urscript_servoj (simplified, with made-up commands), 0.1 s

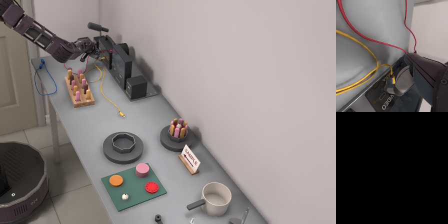R joints 32 43 -54 76 35 -33 -51, 567 -283 43, 54 -51 -67, 38 86 -34, 10, tips 15 23 90, 15 55 92, 5 37 62, -8 34 55, -18 33 49. Torso joints 833. Base. Camera -884 -1508 1295, 68 35 -64, 54 -84 11
servoj([0.5609, 0.7562, -0.9382, 1.3218, 0.6074, -0.5719, -0.8952])
rq_move(222)
set_thumb([0.015, 0.023, 0.090])
set_index([0.015, 0.055, 0.092])
set_middle([0.005, 0.037, 0.062])
set_ring([-0.008, 0.034, 0.055])
set_little([-0.018, 0.033, 0.049])
set_torso([0.833])
set_base([0.000, 0.000, 0.0000])

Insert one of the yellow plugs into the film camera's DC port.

servoj([0.5551, 0.7555, -0.9349, 1.3284, 0.5978, -0.5735, -0.8878])
set_thumb([0.014, 0.023, 0.090])
set_index([0.015, 0.056, 0.092])
set_ring([-0.008, 0.034, 0.056])
set_little([-0.017, 0.033, 0.050])
set_base([0.000, 0.000, -0.0002])
